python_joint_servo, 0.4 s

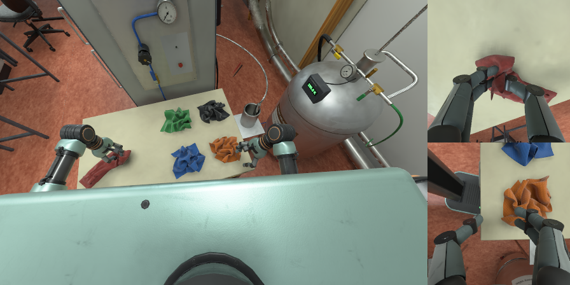R joints -15 5 119 31 -104 -6, 321 -155 892, -5 42 -90, 96 25 7, 55, tips 0 -36 145, 12 35 147, -12 36 147. L joints -8 44 96 44 -86 -18, 382 460 863, 0 0 -100, -93 38 0, 0, tips 0 6 143, 12 -8 145, -12 -8 146. Torso joints 822. Base. Head -4 66. Camera 111 -3 1560, 41 -3 -91, -7 -100 0
right.servo_j([-0.258, 0.092, 2.081, 0.548, -1.821, -0.112])
right.gripper.move(0.055)
right.move_thumb(0.000, -0.036, 0.145)
right.move_index(0.012, 0.035, 0.147)
right.move_middle(-0.012, 0.036, 0.147)
left.servo_j([-0.145, 0.774, 1.682, 0.761, -1.505, -0.310])
left.gripper.move(0.000)
left.move_thumb(0.000, 0.006, 0.143)
left.move_index(0.012, -0.008, 0.145)
left.move_middle(-0.012, -0.008, 0.146)
torso.move(0.822)
base.move(0.000, 0.000, 0.000)
head.move(-0.068, 1.151)

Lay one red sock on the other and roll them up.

right.move_index(0.012, 0.036, 0.147)
right.move_middle(-0.012, 0.035, 0.147)
left.servo_j([-0.183, 0.770, 1.819, 0.755, -1.566, -0.123])
left.move_thumb(0.000, -0.012, 0.133)
left.move_index(0.012, 0.007, 0.138)
left.move_middle(-0.012, 0.008, 0.138)
